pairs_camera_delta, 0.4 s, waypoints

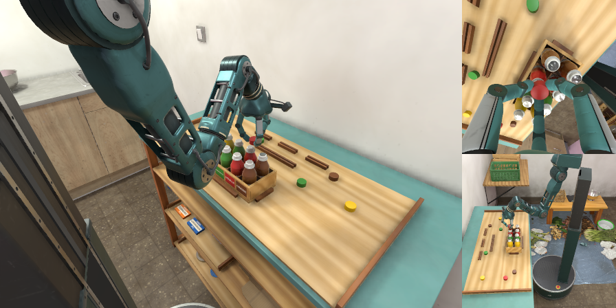R 76 -49 774, 4 82 57, -77 39 -51, 25, tips 0 -19 152, 18 11 151, -19 11 151. Base. Camera 577, -4 -82 -57

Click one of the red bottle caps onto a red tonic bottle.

position x=-56 y=+23 z=-21 rotation rx=-0.3 ry=-0.1 rz=+0.2 grip=-15 thumb thumb_x=+0 thumb_y=+15 thumb_z=-7 index index_x=-19 index_y=-10 index_z=-11 middle middle_x=+19 middle_y=-10 middle_z=-10 | base forward=+0 left=+0 turn_left=+0.0
